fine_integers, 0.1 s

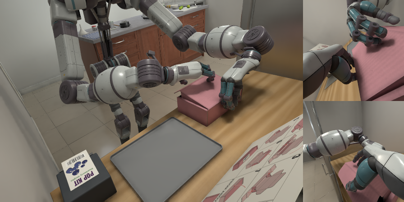R 669 23 992, -22 69 -69, 78 55 30, 82, tips 21 5 153, 30 111 154, 2 105 155. L 840 13 938, 16 -25 -95, 6 97 -24, 23, tips 21 -36 153, 30 -79 155, 6 -79 155. Base. Camera 1120 -558 1363, -68 49 -54, 65 75 -14
66907,2309,99158,-10126,-22764,-7965,8201,2085,547,15326,2975,11068,15439,205,10508,15455,83967,1329,93773,590,29485,-3733,2288,2144,-3613,15288,2971,-7948,15468,563,-7932,15467,0,0,0

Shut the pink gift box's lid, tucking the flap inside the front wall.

66037,2035,98589,-9479,-23263,-9714,8754,2135,410,15326,2970,11062,15432,256,11142,15453,83648,990,93644,651,29499,-3739,2337,2124,-3537,15296,3015,-7946,15470,564,-7920,15467,12,12,4
